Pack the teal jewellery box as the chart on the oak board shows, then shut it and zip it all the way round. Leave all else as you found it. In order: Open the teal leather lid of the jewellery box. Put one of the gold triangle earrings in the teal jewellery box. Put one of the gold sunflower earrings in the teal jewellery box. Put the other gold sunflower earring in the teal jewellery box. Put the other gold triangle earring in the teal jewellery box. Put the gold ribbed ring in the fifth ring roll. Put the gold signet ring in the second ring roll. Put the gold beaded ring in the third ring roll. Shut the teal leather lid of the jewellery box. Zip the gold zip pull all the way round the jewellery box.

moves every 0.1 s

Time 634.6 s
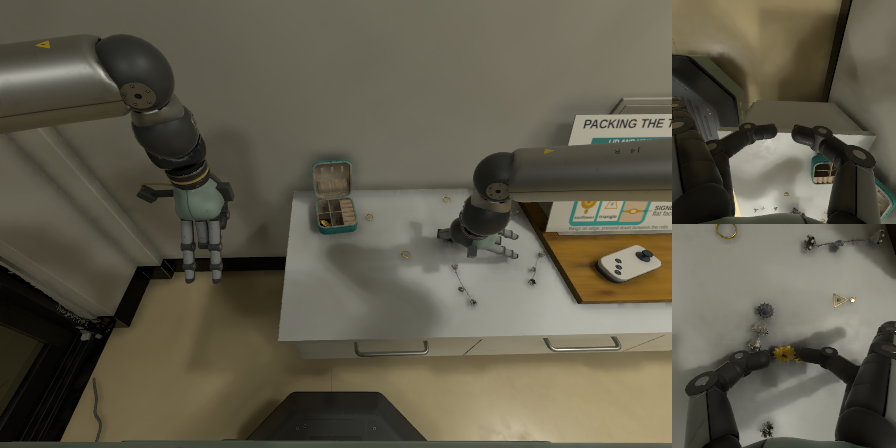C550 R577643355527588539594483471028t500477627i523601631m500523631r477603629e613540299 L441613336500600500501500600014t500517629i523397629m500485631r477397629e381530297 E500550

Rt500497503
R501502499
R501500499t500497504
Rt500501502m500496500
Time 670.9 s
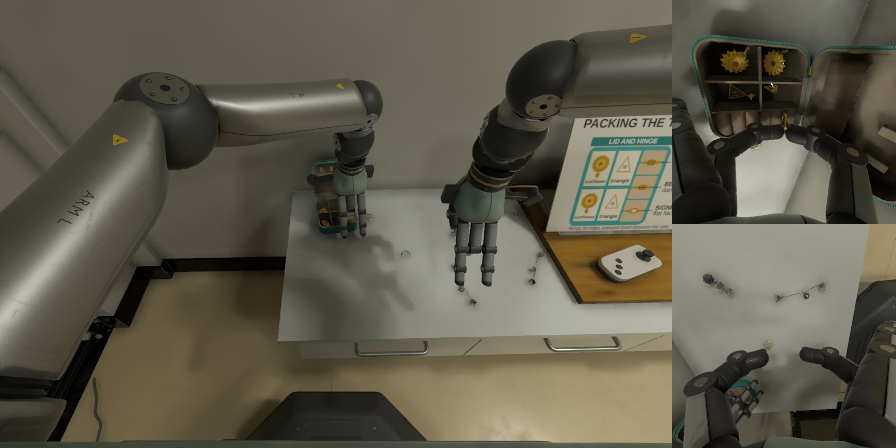C550 R555612334500600501499501400032t500474629i523601631m500524631r477600631e609513290 L504636381497597524486476596001t500511629i523398630m500493630r477398630e451543320 E500550

L500490494498475494500t500495500e501497499
L500493494497459490500t500499499i500501501m500502499r500501501e505496499
L499495497496453490500t500499499i500503502m500504498r500503502e508498498
L499497500495452490500i500504503r500504503e512501498
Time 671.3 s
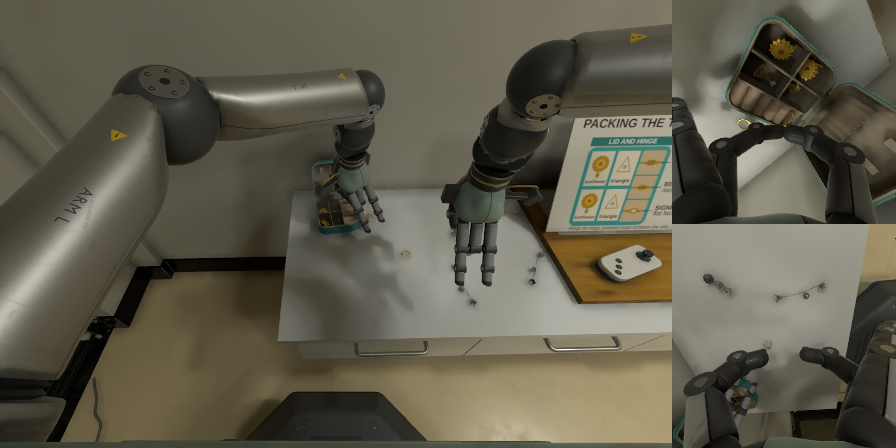C550 R555611334500600501499501400032t500474629i523601631m500524631r477600631e609513290 L504633380497598517430486570000t500509629i523399631m500494631r477399631e452540320 E500550

L499499502495450491500t500498499i500504503r500504503
L499499503496450492500i500506504r500506504e515509498
L498500503495451493500e517505497
L498499504496454494500i500504503r500504503e520505495
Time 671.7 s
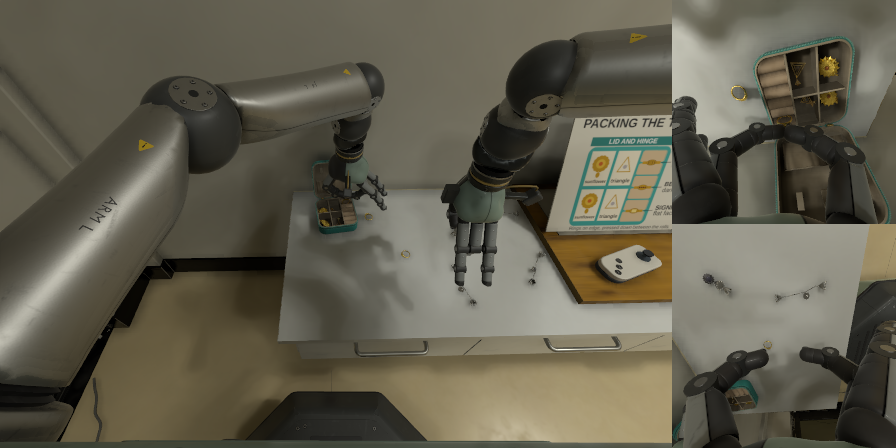C550 R555611334500600501499501400032t500474629i523601631m500524631r477600631e609513290 L503633381499600509401497513000t500509629i523405634m500494631r477405634e458543319 E500550

L499498502498471497500e513502497
L499500499499490499500i500501501r500501501
L499499499i500501501r500501501
Lt500499499i500501501r500501501
L499500499500500500500
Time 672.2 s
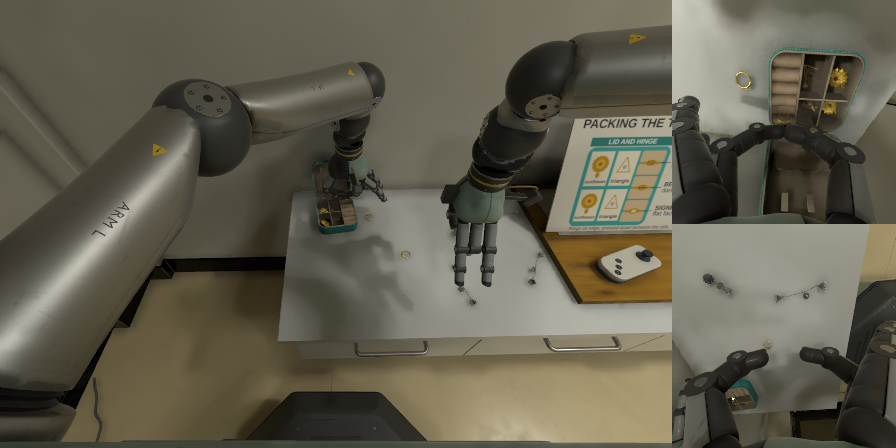C550 R555612334500600501499501400032t500474629i523601631m500524631r477600631e609513290 L503633382499600507401500487000t500509629i523406636m500494631r477406636e461543318 E500550

L498504500500499500500m500502499
L497508501500498500500
L498509501
L499508500
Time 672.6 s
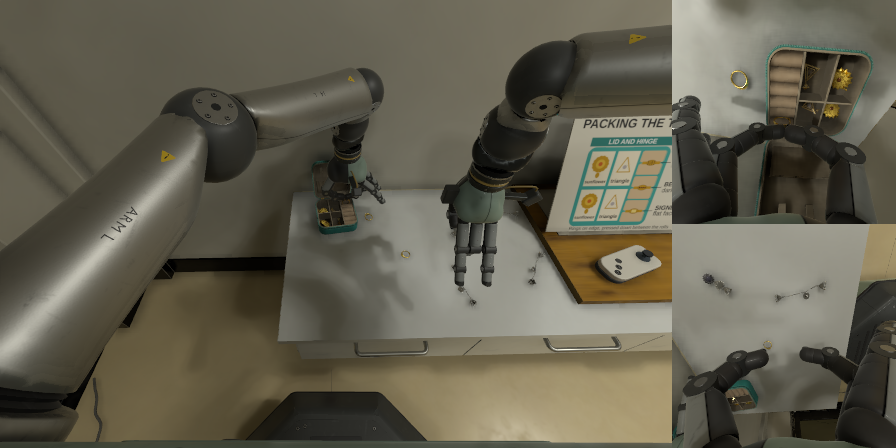C550 R555612334500600501499501400032t500474629i523601631m500524631r477600631e609513290 L503637382499600507401500486000t500509629i523407637m500494631r477407637e462546318 E500550

L499507499
L499507499
L499505499
hold
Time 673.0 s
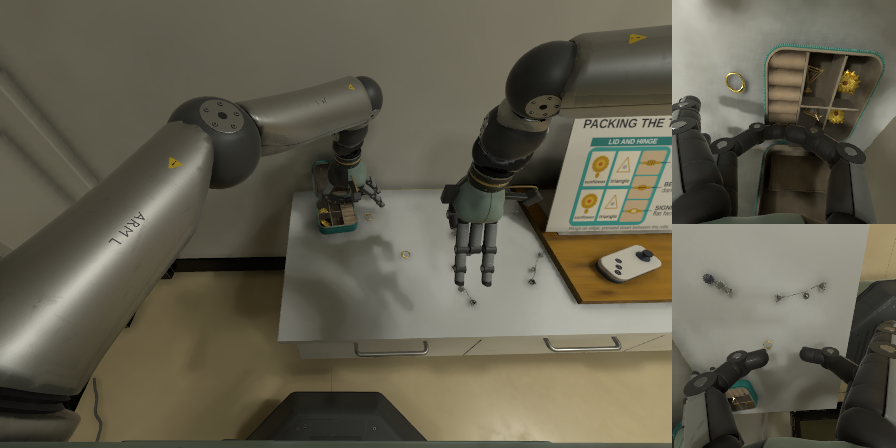C550 R555612334500600501499501400032t500474629i523601631m500524631r477600631e609513290 L503640382499600507401500486000t500509629i523407637m500495631r477407637e463548318 E500550

hold
R512506520501516500500 L499494499
R525513540502531500500 L499488498t500498499m500503499
R531516547503537501500 L500482496
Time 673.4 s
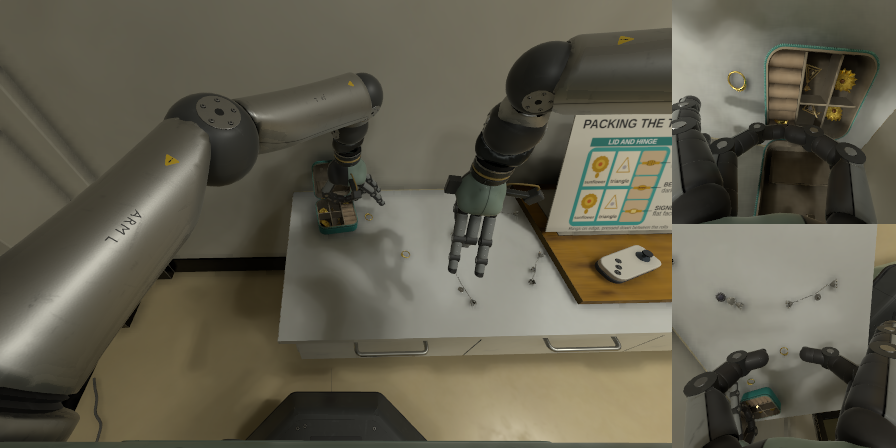C550 R559614340500600501483501401032t500474629i523601631m500524631r477600631e610516293 L503638383499600507401500486000t500509629i523407637m500494631r477407637e462546318 E500550

R530514546503537501500 L497480491
R529514545503537501500 L483477483t500500499i500498498m500500499r500498498
R528514545504536501500 L469477475t500504500i500494495m500495500r500494495
R529515546504537501500 L460478470501500500500t500507500i500491493m500491499r500491493e437472501
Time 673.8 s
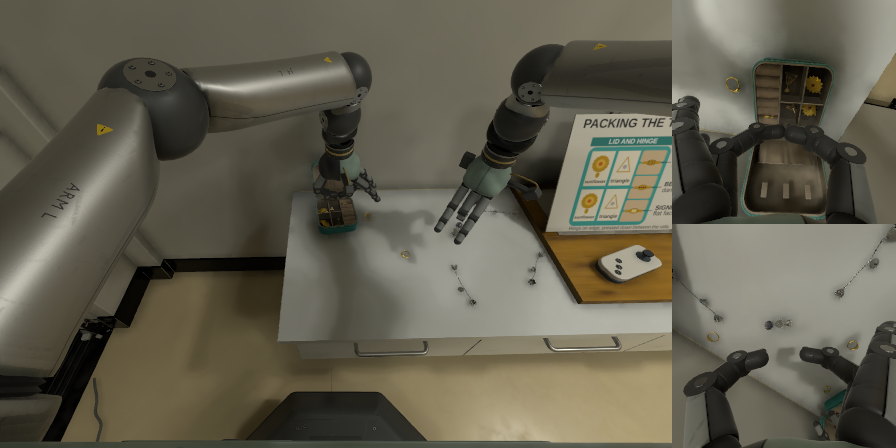C550 R573621363500600505429504430032t500474629i523601631m500524631r477600631e608524298 L496628376499600507401500485000t500510629i523405635m500493631r477405635e446538320 E500550

R529516547504537501500e487527520 L457482468i500493495m500492500r500493495e442466493
R529516546504537502500e483528521 L455486467i500495496r500495496e446471489
R529517545504537503500 L454487467e447481487
R524516539504532503500 L454487467e449483483
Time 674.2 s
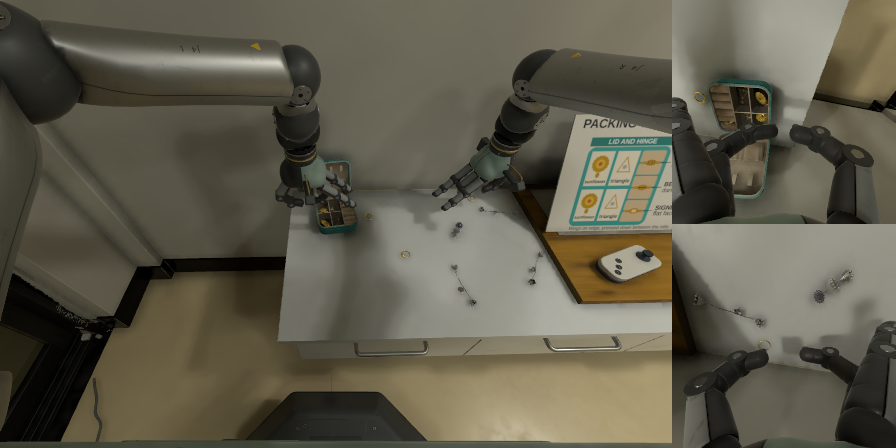C550 R586629383500600509402502478032t500474629i523601631m500524631r477600631e601535306 L477622362499600508401500486012t500515629i523398629m500486631r477398629e421526316 E500550

R518514530503525502500 L454487467e454480479
R510507517502514501500 L454487467e455484477
L454488468e454490475
R500499500 L453488468
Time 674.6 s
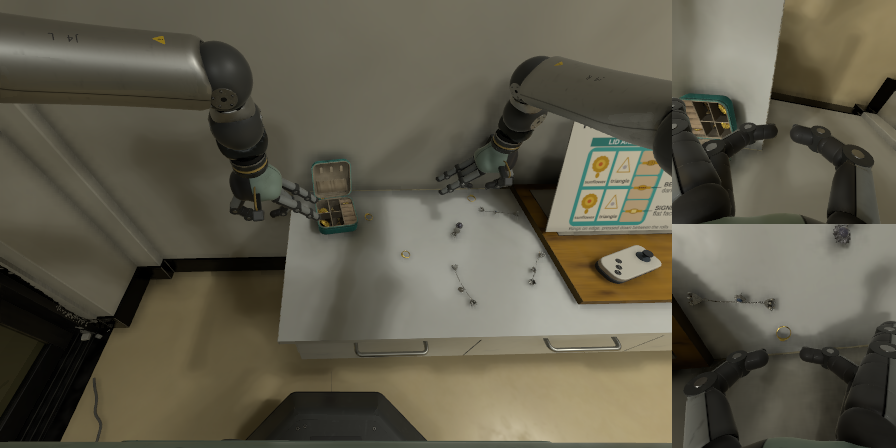C550 R592633392500599511400500502032t500474629i523601631m500524631r477600631e595541311 L458616348499600508401501486012t500516629i523397629m500486631r477397629e399519306 E500550

R499499499501500499500 L455489469
L461491473
L470493479
L483495488
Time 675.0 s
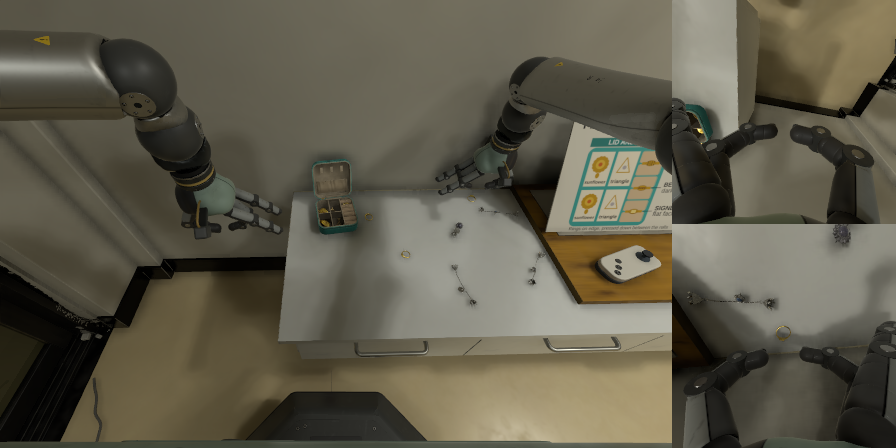C550 R592633392501599512400501502032t500474629i523601631m500524631r477600631e596541311 L443613337500600508401501486012t500516629i523397629m500486631r477397629e383519294 E500550

L494498495
hold
hold
R501511499504495501500
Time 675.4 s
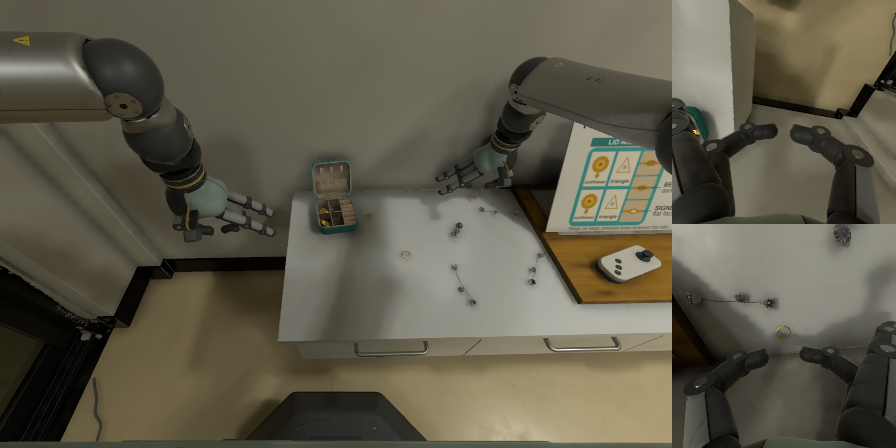C550 R592633392501599512400501502032t500474629i523601631m500524631r477600631e595541311 L440612335499600507401500486012t500516629i523397629m500486631r477397629e381519292 E500550

R501522500507490501500
R501524501505493500500
R499518503 L500499500
R499514502501499500500
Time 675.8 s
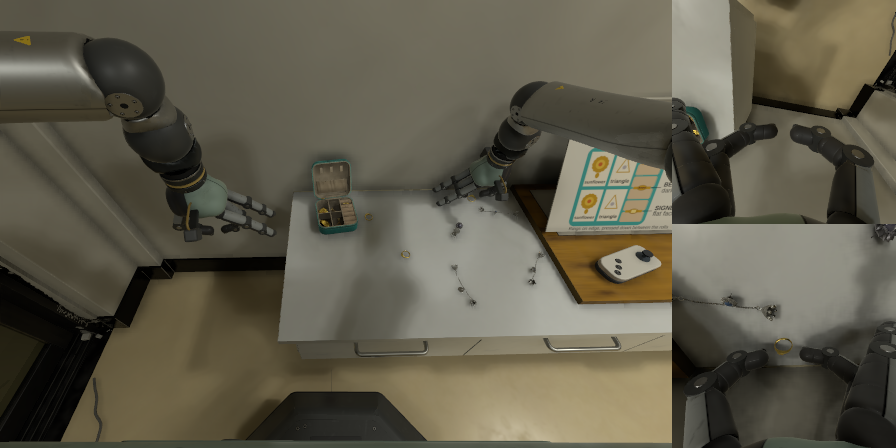C550 R592642393499598518400500493032t500474629i523601631m500524631r477600631e600546309 L440612335499600507401500486012t500516629i523397629m500486631r477397629e381519292 E500550

R500510500
R500505499
Ri500499501
Rt500499500
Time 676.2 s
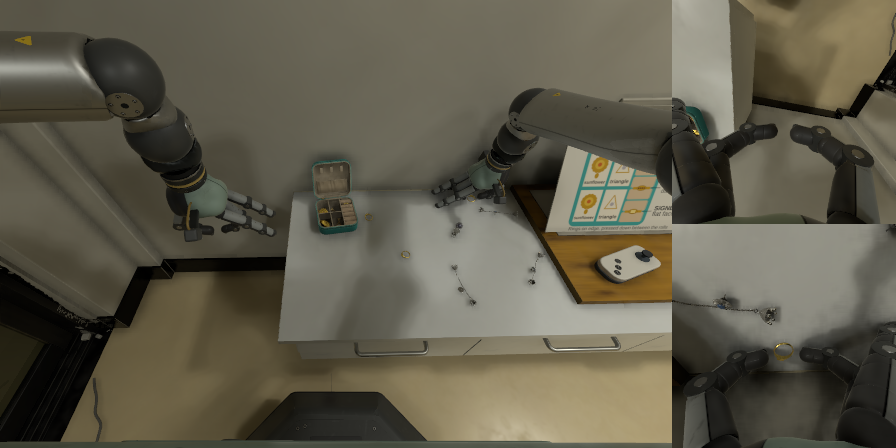C550 R592644394497598519400499492032t500474629i523602629m500524630r477600631e600547309 L440612335499600507401500486012t500516629i523397629m500486631r477397629e382519293 E500550

Rm500501500
Ri500499500
R500501498
R500500498t500501501i500500499m500499501r500502498
R500500499t500505500m500496500
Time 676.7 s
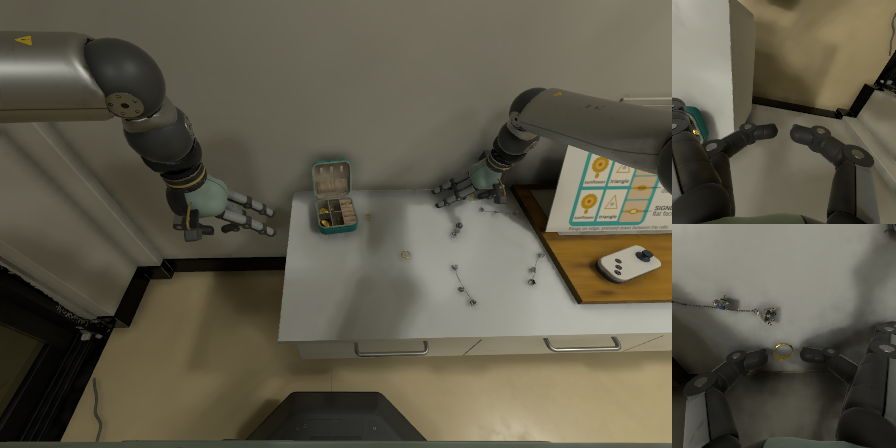C550 R592644393497598519400499493032t500474629i523601630m500524631r477600631e600547309 L440612335499600507401500486012t500516629i523397629m500486631r477397629e382519293 E500550

R500500499t500505500m500495500
Rm500495500
Rt500503500m500495500
Rm500495500
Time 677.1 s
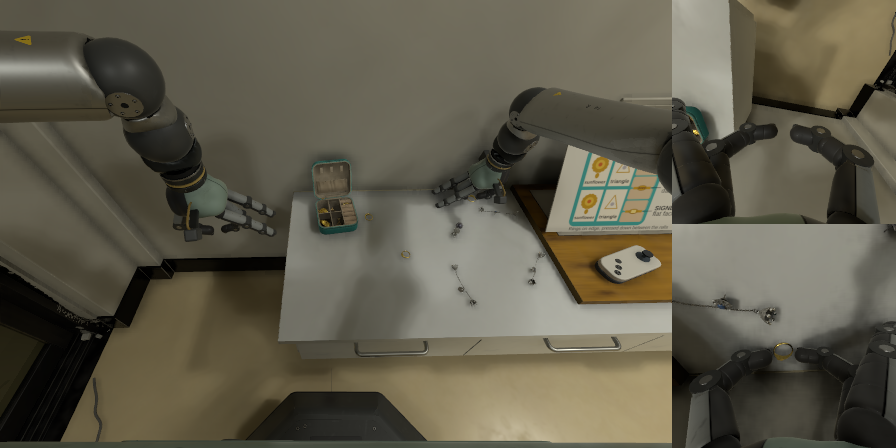C550 R592644393497598519400499493022t500479629i523601630m500518631r477600632e600547309 L440612335499600507401500486012t500516629i523397629m500486631r477397629e382519293 E500550

Rt500503500m500495500
Rt500503500m500495500
Rt500504500m500495500
Rt500504500m500495500
